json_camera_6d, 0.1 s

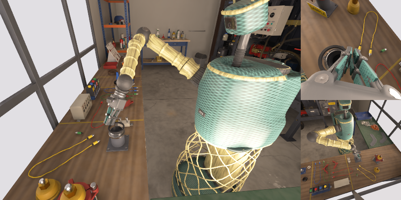R -224 118 779, -38 92 9, -73 -35 59, 7. Base. Camera 651, 1 -86 -51
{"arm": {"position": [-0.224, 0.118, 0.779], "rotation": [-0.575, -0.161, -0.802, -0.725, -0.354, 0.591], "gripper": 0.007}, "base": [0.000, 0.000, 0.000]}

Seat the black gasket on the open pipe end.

{"arm": {"position": [-0.224, 0.121, 0.783], "rotation": [-0.570, -0.169, -0.804, -0.726, -0.355, 0.589], "gripper": 0.007}, "base": [0.000, 0.000, 0.001]}
